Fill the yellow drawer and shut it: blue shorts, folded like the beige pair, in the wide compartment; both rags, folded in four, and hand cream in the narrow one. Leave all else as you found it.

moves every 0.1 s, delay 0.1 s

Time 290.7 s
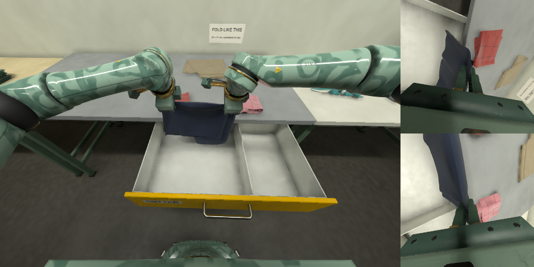C550 R524585352501586551502449586007e590526298 L473582353502586551502449586008e405542299 E500550

hold
hold
hold
hold
hold
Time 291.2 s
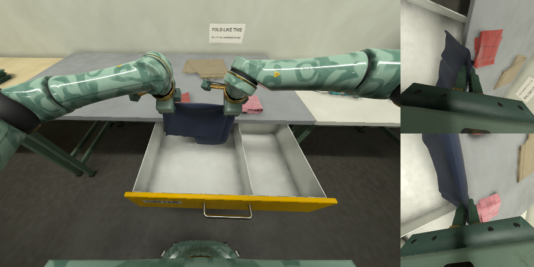C550 R524585352501585552502448585007e590526298 L473583354502585552502448585008e405543299 E500550

hold
hold
hold
hold
hold
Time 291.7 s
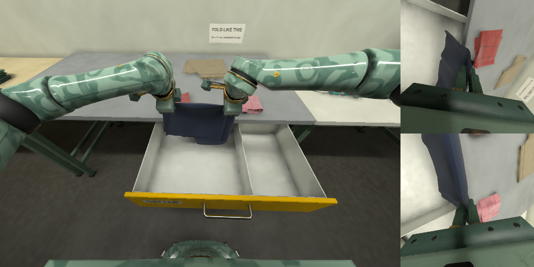C550 R524585352501585552502448585007e590526299 L473583354502585552502448585008e405543299 E500550

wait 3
R500504497 L500503497
R500508495500501499500 L500508494501500501500
R500510494 L499510494
R500510492 L499510493
R500509488 L499510487
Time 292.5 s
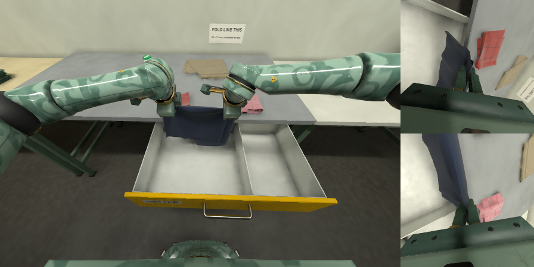C550 R524588351502586552503448586007e590527299 L473586352501585552503448585008e404544298 E500550

R500508483 L500509482
R500509479 L499508480
R500509479 L499508480
R500510483 L500510483
R500511487 L500511486
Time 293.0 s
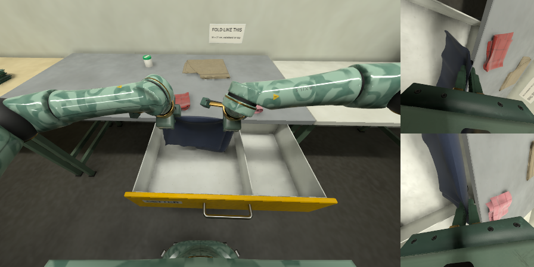C550 R524594342502585552502448585007e591529299 L473591343501585553503447585008e402547297 E500550

R501511488 L499511488
R500510489 L499510489
R500506493 L500506492
hold
hold
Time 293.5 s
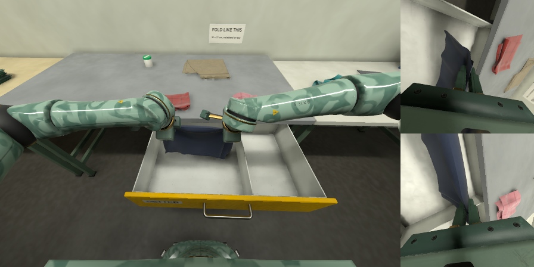C550 R524599336502585552502448585007e592532299 L473597338501585552503448585008e400550296 E500550

hold
hold
hold
hold
hold
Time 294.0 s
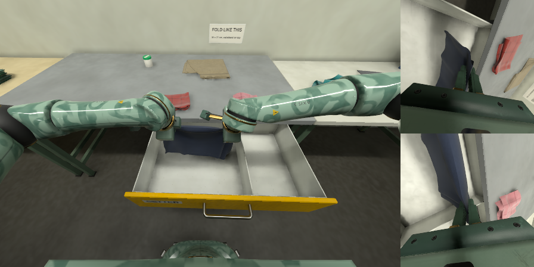C550 R524600336502586552502448586007e592532299 L473597337501585552503448585008e401550296 E500550

hold
hold
hold
hold
hold
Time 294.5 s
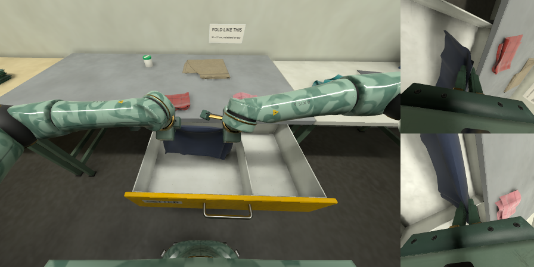C550 R524599336502586552502448586007e592532299 L473597337501585552503448585008e401550296 E500550

hold
R500499489500500500500 L499499490499500500500
R500499480498500500500 L499499481498499500500
R500499476497500500500 L500499477497499500500
R500500476497500500500 L500499477496500500500
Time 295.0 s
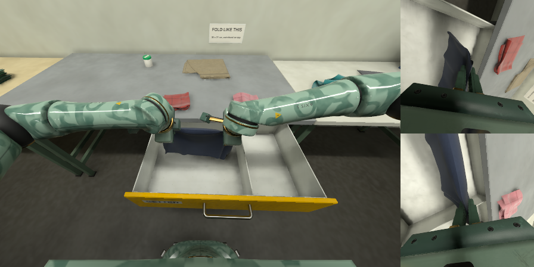C550 R524599332501586551502449586007e592532298 L472597334501586551502449586008e400549295 E500550

R500502477495500500500 L499502476494500500500
R500504477491500500500 L499504476491500500500
R499505477490500500500 L500505477490500501500
R499505477490500500500 L500505478490500501500
R500506480491500500500 L500506480492500500500
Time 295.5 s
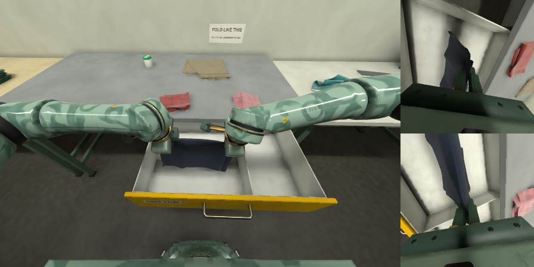C550 R524601320501592540503460592007e593532298 L472599321501592539502461592008e399547295 E500550

R500507483493500500500 L500507483493500500500
R499508485493500500500 L500508485493500500500e499506499
R500508487494500500500 L500507486493500500500
R500504492496500500500 L499504491
R500501496
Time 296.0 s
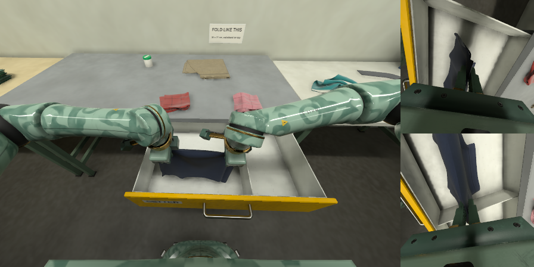C550 R523605311501596527503473596007e593535298 L472603312500596526502474596008e399548295 E500550

hold
hold
hold
hold
hold
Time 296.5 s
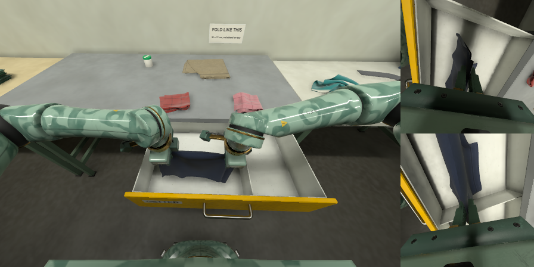C550 R523606310501597525503475597007e593536298 L472603311500597526502474597008e399549295 E500550

hold
hold
hold
hold
hold
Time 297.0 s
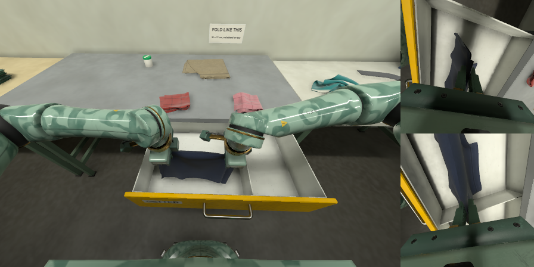C550 R523606310501597525503475597007e593536298 L472603311500597526502474597008e399549295 E500550

hold
hold
hold
hold
hold
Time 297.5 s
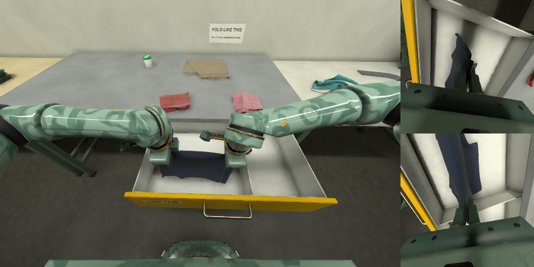C550 R523606310501597525503475597007e593536298 L472603311500597526502474597008e399549295 E500550

hold
hold
hold
hold
hold
